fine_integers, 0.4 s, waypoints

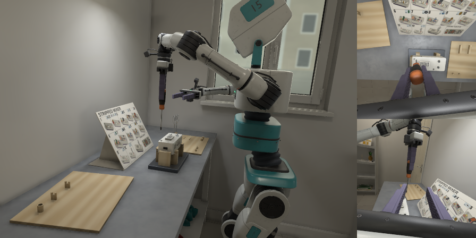R 453 -226 329, 30 95 -6, 95 -30 1, 55. L 486 22 351, 1 -1 -100, 15 -99 1, 29. Base. Camera 167 1175 486, 19 -96 -20, -98 -21 6
45313,-22558,32922,-14798,-10897,-14020,5500,48605,2167,35143,31261,2333,210,2889,0,0,0

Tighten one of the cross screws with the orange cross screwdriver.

45316,-22564,32911,-14799,-10893,-14019,5499,47999,2841,34264,27649,14915,355,47,1,1,2
